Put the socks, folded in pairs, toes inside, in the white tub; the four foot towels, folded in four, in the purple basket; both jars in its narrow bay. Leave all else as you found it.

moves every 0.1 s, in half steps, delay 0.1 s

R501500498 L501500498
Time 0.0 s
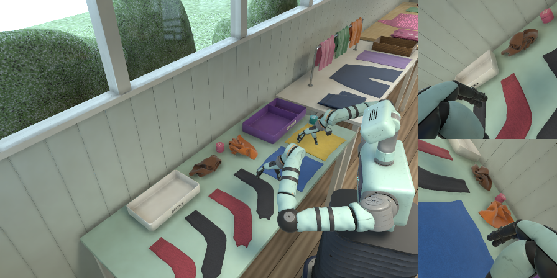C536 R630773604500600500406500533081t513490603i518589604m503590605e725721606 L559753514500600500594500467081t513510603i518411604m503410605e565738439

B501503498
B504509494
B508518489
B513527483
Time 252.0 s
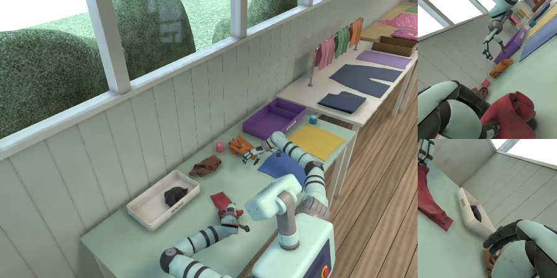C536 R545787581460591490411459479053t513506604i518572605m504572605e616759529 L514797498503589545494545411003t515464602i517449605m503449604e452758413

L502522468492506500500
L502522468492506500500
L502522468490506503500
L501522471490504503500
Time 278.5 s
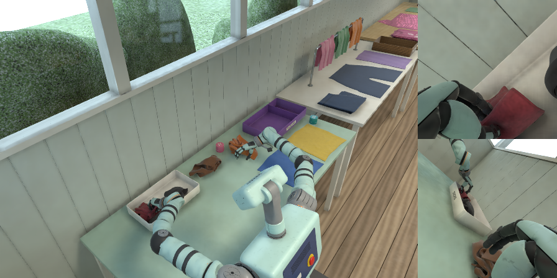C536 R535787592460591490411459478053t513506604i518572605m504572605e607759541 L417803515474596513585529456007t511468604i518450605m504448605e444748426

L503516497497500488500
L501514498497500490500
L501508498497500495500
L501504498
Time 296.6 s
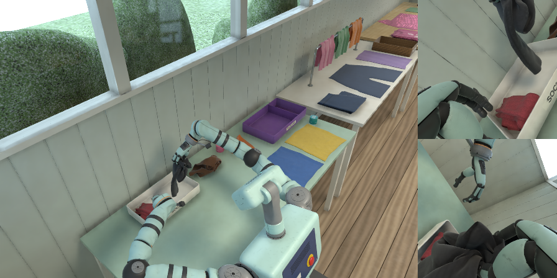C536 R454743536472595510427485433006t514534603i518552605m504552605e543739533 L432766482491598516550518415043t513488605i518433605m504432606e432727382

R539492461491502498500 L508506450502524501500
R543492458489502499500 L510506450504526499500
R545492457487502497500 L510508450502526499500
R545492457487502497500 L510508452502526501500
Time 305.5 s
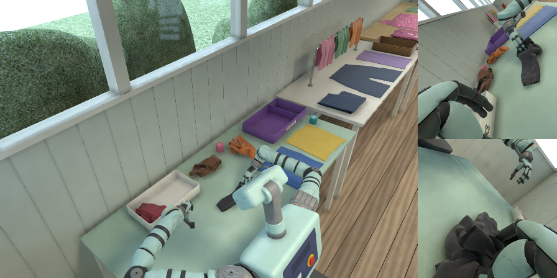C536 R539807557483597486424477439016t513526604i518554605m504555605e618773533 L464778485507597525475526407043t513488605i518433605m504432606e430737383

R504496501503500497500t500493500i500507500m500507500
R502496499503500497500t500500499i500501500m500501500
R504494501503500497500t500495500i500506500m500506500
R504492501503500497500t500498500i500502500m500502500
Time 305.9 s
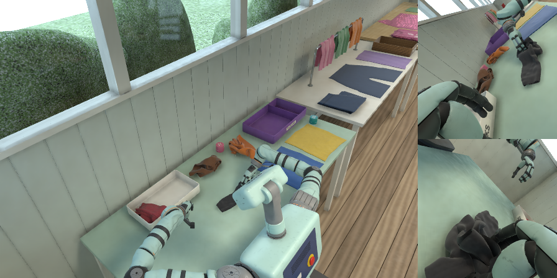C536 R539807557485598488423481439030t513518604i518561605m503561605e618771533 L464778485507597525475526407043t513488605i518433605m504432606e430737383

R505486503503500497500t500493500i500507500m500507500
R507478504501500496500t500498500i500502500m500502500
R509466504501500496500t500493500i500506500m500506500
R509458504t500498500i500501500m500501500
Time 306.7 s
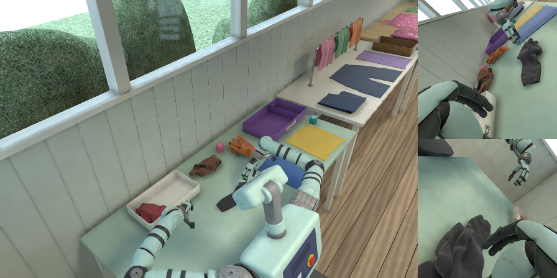C536 R543794560489599491423486438050t512508604i518571605m503571605e619762535 L464778485507597525475526407043t513488605i518433605m504432606e430737383

R510466508500508500500
R511466510499512502500
R511466510497516503500
R511470510497516503500
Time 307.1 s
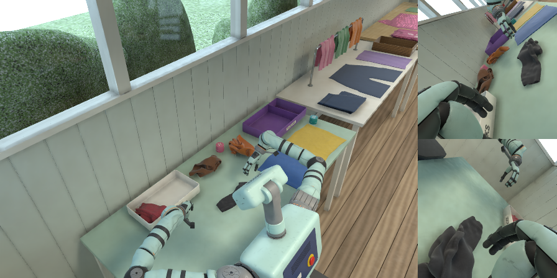C536 R545786562487599491419485443052t512507604i518572605m503572605e621756535 L464778485507597525475526407043t513488605i518433605m504432606e430737383

R507482504499510502500e507500496
R504496499
hold
hold
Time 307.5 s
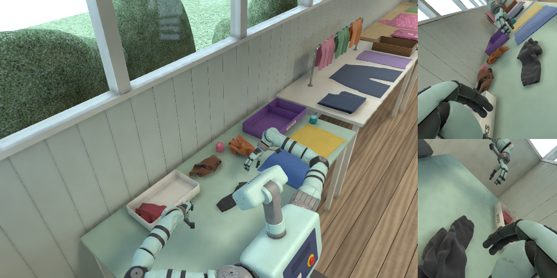C536 R546782564485598491415482450052t512507604i518572605m503572605e623755534 L464778485507597525475526407043t513488605i518433605m504432606e430737383

hold
hold
B500497500
B499487500
B497473501
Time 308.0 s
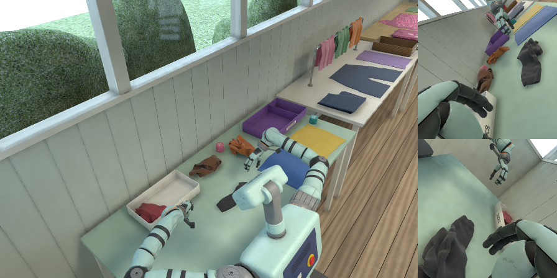C536 R547781564485599491415483450052t512507604i518572605m503572605e624755534 L464778485507597525475526407043t513488605i518433605m504432606e430737384

B495460501
R510504506 B494451500
B494445501
B494442501
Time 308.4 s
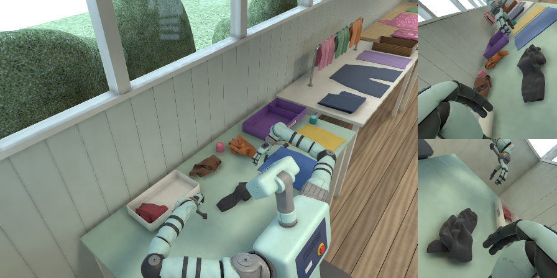C536 R561782577485598491415483450052t512507604i518572605m503572605e636755545 L479778498507597525475526407043t513488605i518433605m504432606e443737395

B493443501
B494448501
B495457500
B496468500
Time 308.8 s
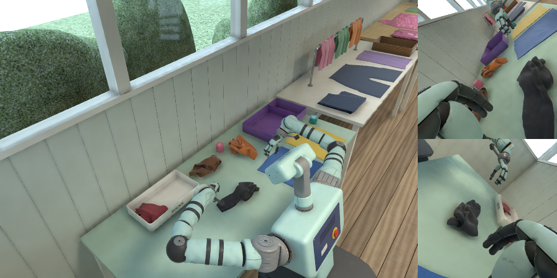C536 R579782594485598491416482449052t512507604i518572605m503572605e654755562 L497778515506597525475526407043t513488605i518433605m504432606e461737411

B498481500
hold
hold
hold
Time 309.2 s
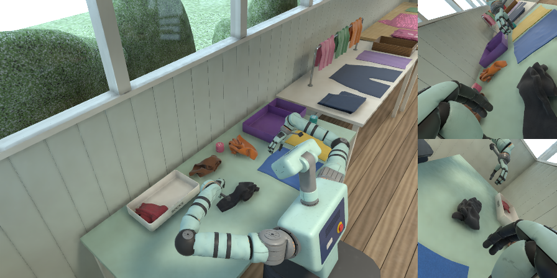C536 R584782599485598491416482449052t512507604i518572605m503572605e661755569 L502778519506597525475526407043t513488605i518433605m504432606e468737417

hold
hold
hold
hold
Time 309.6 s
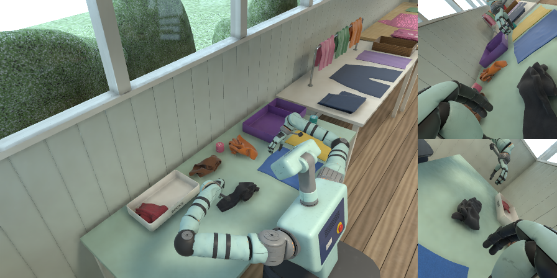C536 R584782598485598491415482449052t512507604i518572605m503572605e661755569 L502778519506597525475526407043t513488605i518433605m504432606e468737417

L499512498498508501500m500501500
L502522501494518502500t500499500i500501500
L503524503494520502500
L501526502495520503500
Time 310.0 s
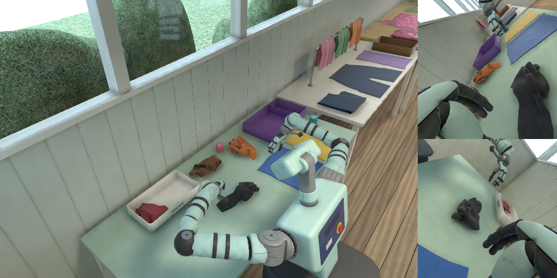C536 R584782598485598491415483449052t512507604i518572605m503572605e661755569 L502781519508597522467523408043t513488605i518433605m504433606e468739419

L500526500495520503500i500501500m500501500
L500524500495518503500
L502526501495518503500t500495499i500503499m500502499
L501526502495520503500t500498500i500502500m500502500
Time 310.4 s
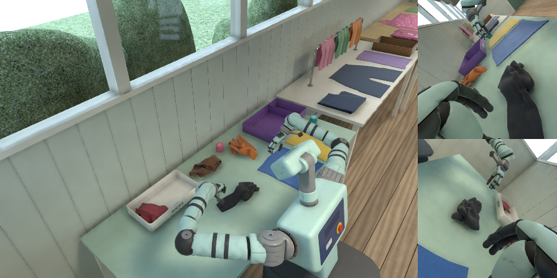C536 R583782598485598491415483449052t512507604i518572605m503572605e661755569 L501787520508598516453518414041t513488605i518434605m504434606e468743422

L501526502493520504500t500494499i500504499m500503499
L501526502495520503500t500501500i500499500m499500500
L502524501495520503500t500501500i500500501m499500500
L502522501495518505500
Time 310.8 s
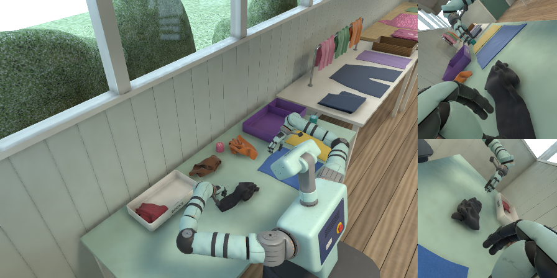C536 R583782598485598491415483449052t512507604i518572605m503572605e661755569 L502793520508599511440513421035t513484604i518436605m503436605e468748427

L500514500
hold
L501500498500500500500i500500499
L501500498
L500504500500502500500
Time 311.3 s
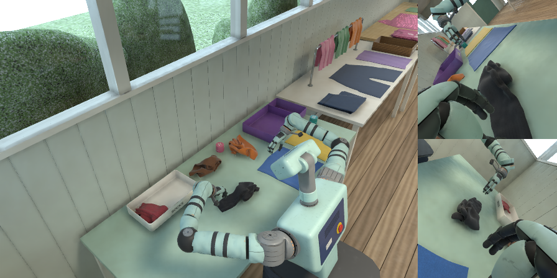C536 R584782598485598491415483449052t512507604i518572605m503572605e661755569 L502795521507599508435511425037t513485604i518436605m503435605e469750430

L500516508499506502500
L502526516497510503500
L503530518497512503500
L503530518497512503500
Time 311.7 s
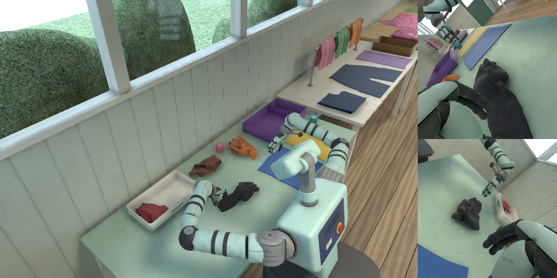C536 R584782598485598491415483449052t512507604i518572605m503572605e661755569 L502800523506600506430508429037t513485604i518436605m503435605e470752433

L504528514499510502500
L503526512499508504500
L503522510
L502520506501502502500
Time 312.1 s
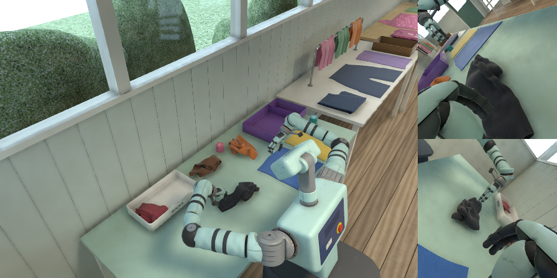C536 R583782598485598491415483449052t512507604i518572605m503572605e661755569 L502806527504600504425506434037t513485604i518436605m503435605e472756439

L503518503
L502516501
L502516499
L504514499
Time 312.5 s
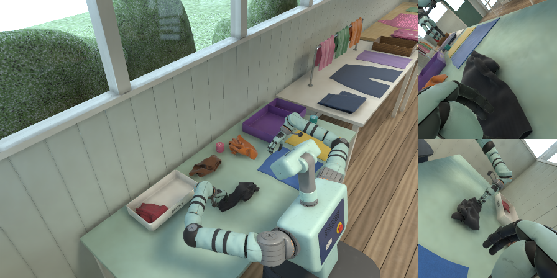C536 R584782598485598491415483449052t512507604i518572605m503572605e661755569 L502810528504600504425505435037t513485604i518436605m503435605e473759441

L504512499
L502512499
L502510499
L502508499
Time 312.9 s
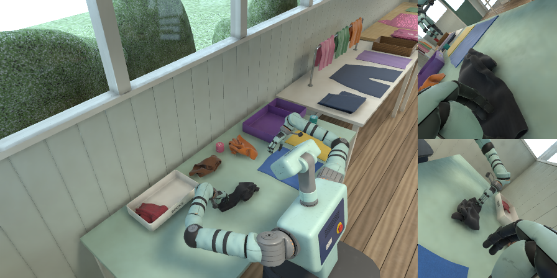C536 R584782598485598491416483449052t512507604i518572605m503572605e661755569 L503812528504600504425505434037t513486604i518436605m503435605e473761442

hold
hold
Lt500497500i500502500m500503500
Lt500496500m500501500
Lt501489498i500506499m501503499
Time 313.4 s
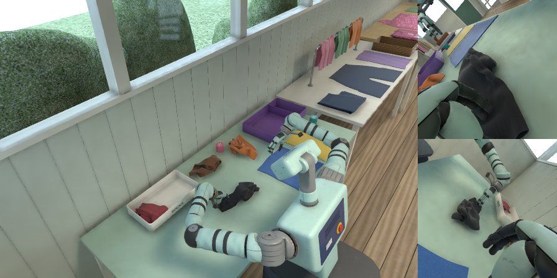C536 R584782598485598491416483449052t512507604i518572605m503572605e661755569 L503812528503600504425505434037t513486604i518437605m503437605e473761442

Lt501482496i500510498m501505498
L499506498t501482496i500510498m500506499
Lt501487497i500508498m500505499e501496502
Lt501493499i500506499m500505500
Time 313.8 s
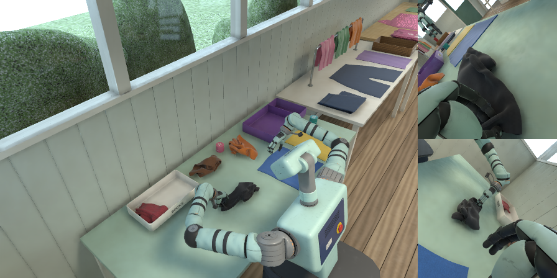C536 R583782598485598491415483449052t512507604i518572605m503572605e661755569 L503813528504600504425505434013t513469601i518447603m504442604e473761442

Lt500498500i500503500
Lt500503502i500500501
Lt499504502m500501501
Lt499505502i500498501m500500501
Lt499508502i500496502m500500501
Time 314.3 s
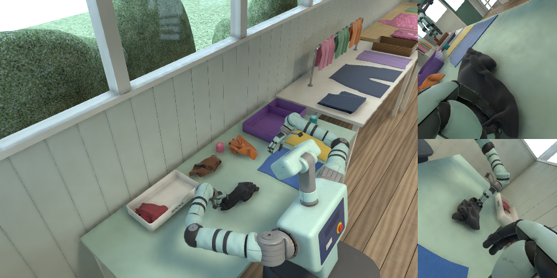C536 R584782598485598491415483449052t512507604i518572605m503572605e661755569 L503813528504600504425505434009t514469602i518449603m504446604e473760442

Lt500500501i500498501
Lt501493498i500503499m500502499
L499504498t501485495i500508497m500504498
hold
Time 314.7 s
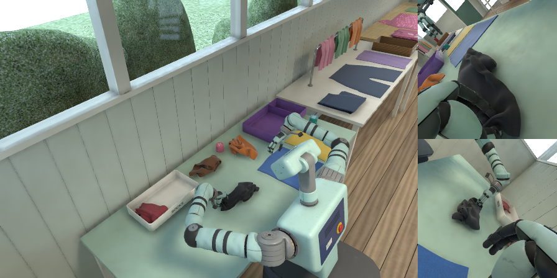C536 R584782598485598491416483449052t512507604i518572605m503572605e661755569 L503813528504600504425505434008t514468602i518449604m504446604e473760442

Lt501491497
Lm500502500
L501502498i499506499m500502500
Lt501491497m500503500
hold
Lt501490496i500507498m500503499
Lt501489496i500508498m500504500
hold
Lm500503499
Lt501487495i499508497m500504498
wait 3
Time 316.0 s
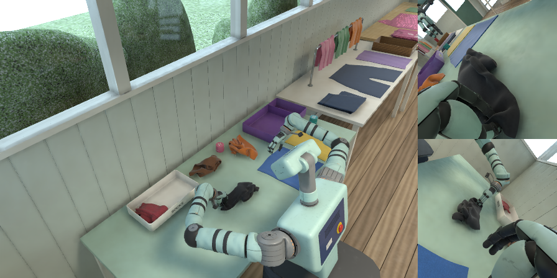C536 R584782598485598491416483449052t512507604i518572605m503572605e661755569 L503813528504600504425506434002t513466603i517451604m503451604e473760442

L499496498m500503499
L499488498501502498500i500509497
L502480499503502497500
L502476499503500497500
L504474501503500495500
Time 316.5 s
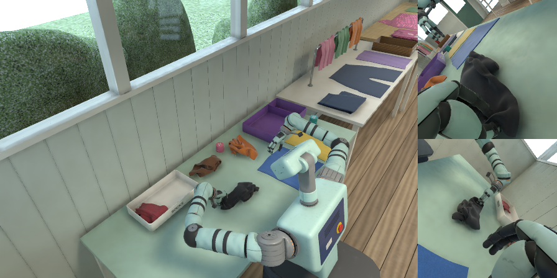C536 R583782598485598491415483449052t512507604i518572605m503572605e661755569 L503811528505600505424507435002t513466603i517451605m503451604e473760441

L504472501503500495500m500504499
L503468503503498495500
L505462505505498495500
L508458506505496495500t501487495
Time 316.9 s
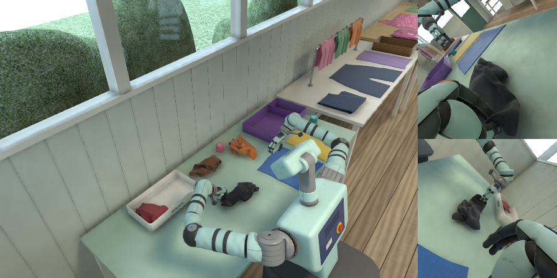C536 R584782598485598491415483449052t512507604i518572605m503572605e661755569 L504804529509599507425511435002t513466603i517451605m503451604e473758441

L509454510505494495500
L512452513507494494500
L514448515507494494500i500510496
L515446517507492494500t501486494e500474506
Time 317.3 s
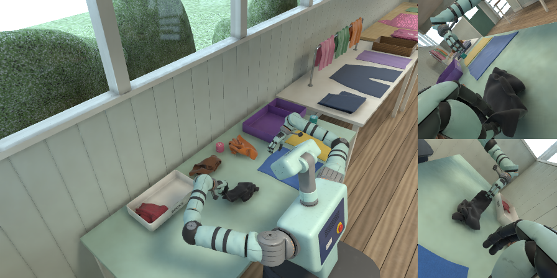C536 R584782598485598491416483449052t512507604i518572605m503572605e661755569 L505795531512599511428516433002t513466603i517451605m503451604e472754441

L515446517507492494500e500472508
L515448517507494494500e503480510
L515450517506496492500e505484511
L515452519506498492500
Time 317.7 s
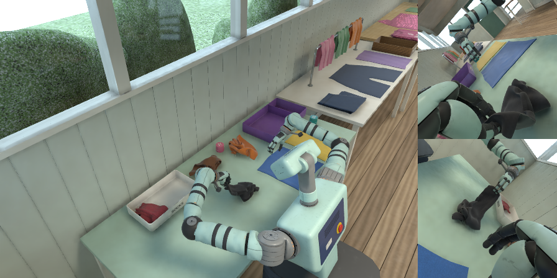C536 R584782598485598491416483449052t512507604i518572605m503572605e661755569 L509782536516597517433523430002t513465603i518451605m503451604e472748443

L518452520509498494500
L518452522509498494500
L519452524509498494500
L522454527509498494500m501504498
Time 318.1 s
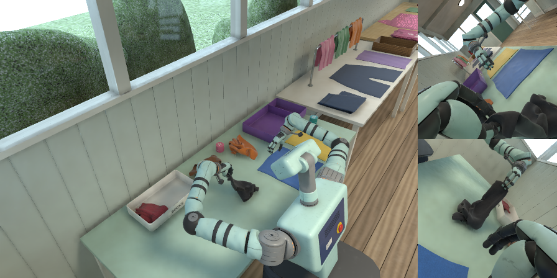C536 R584782598485598491415483449052t512507604i518572605m503572605e661755569 L513771542521595523435531430002t513465603i518451605m503451605e474745446

L524454527508498492500
L522454527508498492500
L522452527509498494500
L521452525509498494500
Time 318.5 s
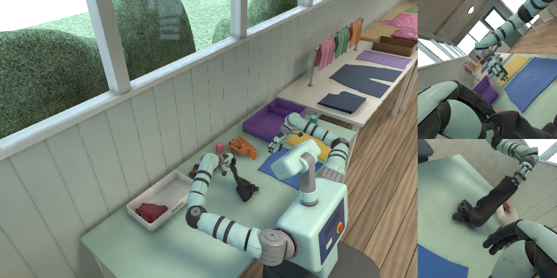C536 R584782598485598491415483449052t512507604i518572605m503572605e661755568 L518760549526592528438538431002t513465603i518451605m504451604e477743452

L519452524509498494500e514480521
L516452521509498494500
L513452519507500496500
L513452517507500496500
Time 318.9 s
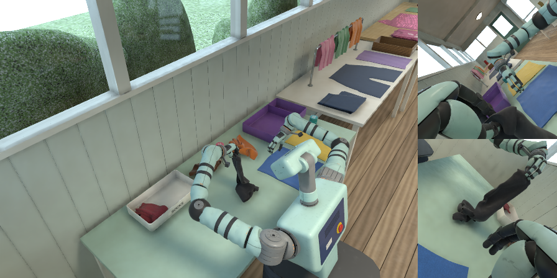C536 R584782598485598491416483449052t512507604i518572605m503572605e661755569 L522749555530589534441545433002t513465603i518451605m504451604e480738457

L510452516507500494500
L510452514505500495500
L509450512505500497500
L507450513505498497500
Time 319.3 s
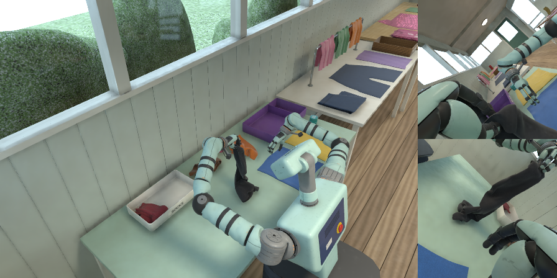C536 R584782598485598491415483449052t512507604i518572605m503572605e661755569 L524738559533587537443550435002t513465603i518451605m504451604e483735461

L507450513505498497500
L507452513505500497500
L505450511505500497500
L504450509505500497500t501487495
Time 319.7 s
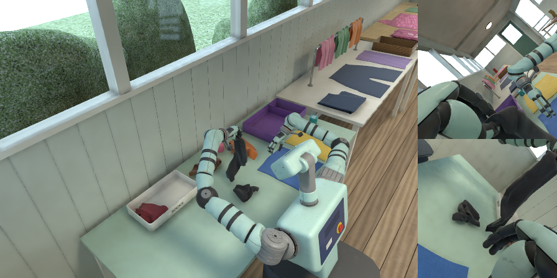C536 R584782598485598491415483449052t512507604i518572605m503572605e661755569 L526727563535584540444554437002t513465603i518451605m504451604e488730465

L502450508
L502450508503500497500e528486522
L502452506e528488522
L501472502e518490512
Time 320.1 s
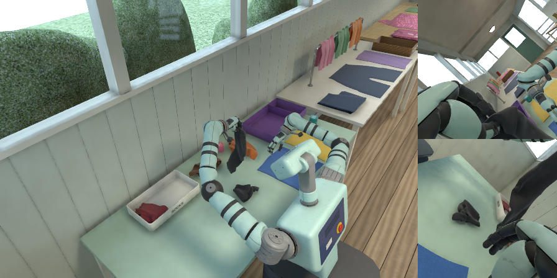C536 R584782598485598491415483449052t512507604i518572605m503572605e661755568 L527715565538583542445557438002t514465603i518451605m504451604e493726470

L500492500502498499500e505504503
Le500506500
hold
L501502496
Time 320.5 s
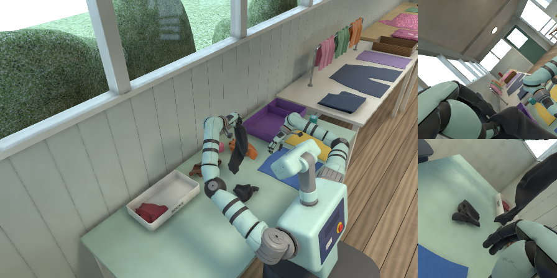C536 R584782598485598491416483449052t512507604i518572605m503572605e661755568 L527712566538582543446557438002t514465603i518451605m504451604e496725471

hold
hold
hold
hold
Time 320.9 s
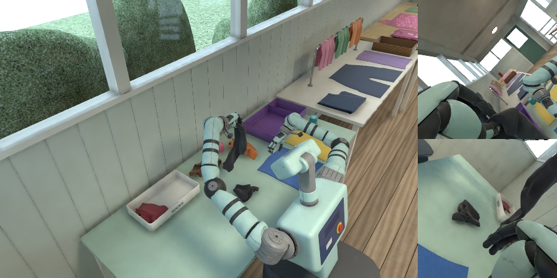C536 R584782598485598491416483449052t512507604i518572605m503572605e661755569 L527712566538582543446557438002t514465603i518451605m504451604e495725471

hold
hold
hold
hold
